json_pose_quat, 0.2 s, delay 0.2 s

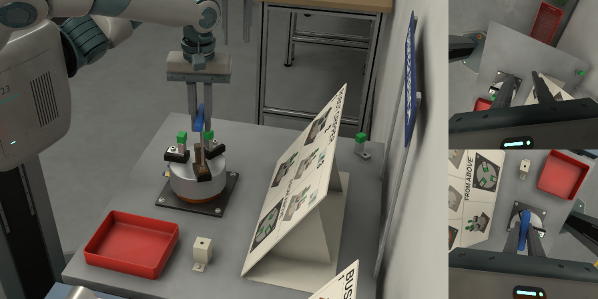R 508 156 236, 0 0 -100, -89 -46 0, 17. L 432 415 326, 0 -1 -100, 67 74 0, 44. Base. Camera 1092 -637 877, -45 68 -58, 84 55 0
{"right": {"position": [0.508, 0.156, 0.236], "rotation": [0.001, -0.856, 0.518, 0.001], "gripper": 0.017}, "left": {"position": [0.432, 0.415, 0.326], "rotation": [0.001, 0.359, 0.933, -0.002], "gripper": 0.044}, "base": [0.000, 0.000, 0.000]}

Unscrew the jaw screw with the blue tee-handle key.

{"right": {"position": [0.508, 0.156, 0.232], "rotation": [0.000, -0.855, 0.518, 0.001], "gripper": 0.000}}
